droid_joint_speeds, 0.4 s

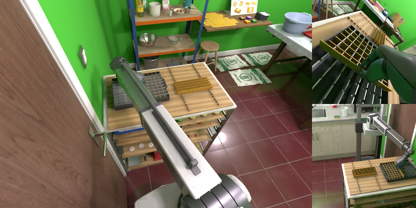R joints -19 87 296 -36 -96 104, 808 145 956, 1 0 -100, 7 -100 0, 0, tips 14 40 122, 24 53 121, 6 53 123, -7 29 64, -17 31 57. Torso joints 698. Base. Head -10 50. Camera 30 159 1673, 63 -11 -77, -17 -99 0

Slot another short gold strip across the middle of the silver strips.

[0.00, -0.04, -0.001, 0.00, 0.03, 0.02, 1.00, 0.000, -0.005, 0.003, 0.003, 0.003, 0.003, -0.001, 0.004, 0.004, 0.000, 0.000, 0.000, 0.000, 0.000, 0.000, 0.000, 0.000, 0.000, 0.000, 0.00, 0.00]
